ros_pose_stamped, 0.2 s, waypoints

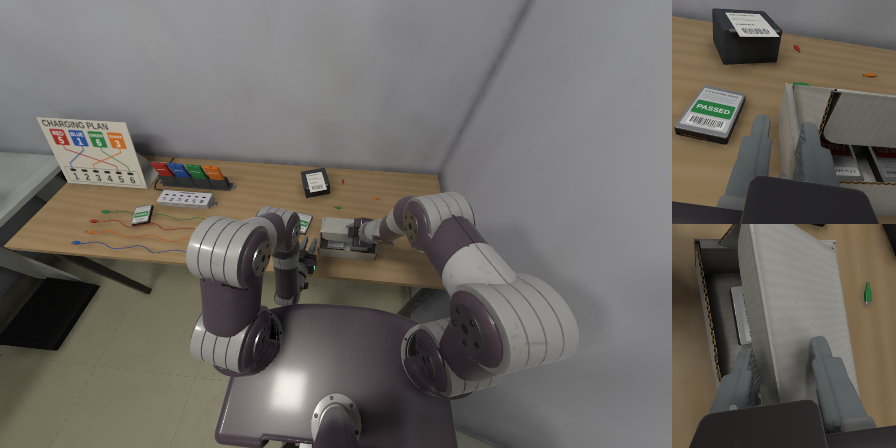R 453 -7 132, 41 43 -81, 90 -1 45, 41. L 415 136 120, 96 -14 -24, -14 -99 1, 22. Base. Camera 12 6 865, 55 5 -84, 9 -100 0
right_pose: {position: {x: 0.4530, y: -0.0066, z: 0.1316}, orientation: {x: 0.640, y: 0.702, z: 0.312, w: 0.006}}
right_gripper: {position: 0.0406}
left_pose: {position: {x: 0.4145, y: 0.1359, z: 0.1199}, orientation: {x: 0.785, y: -0.054, z: 0.616, w: 0.047}}
left_gripper: {position: 0.0220}
base: {forward: 0.0000, left: 0.0000, turn_left: 0.000}

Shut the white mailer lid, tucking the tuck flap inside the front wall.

right_pose: {position: {x: 0.4395, y: -0.0062, z: 0.1030}, orientation: {x: 0.601, y: 0.695, z: 0.383, w: 0.095}}
right_gripper: {position: 0.0436}
left_pose: {position: {x: 0.4165, y: 0.1602, z: 0.1256}, orientation: {x: 0.810, y: -0.062, z: 0.581, w: 0.045}}
left_gripper: {position: 0.0249}
base: {forward: 0.0000, left: 0.0000, turn_left: -0.001}
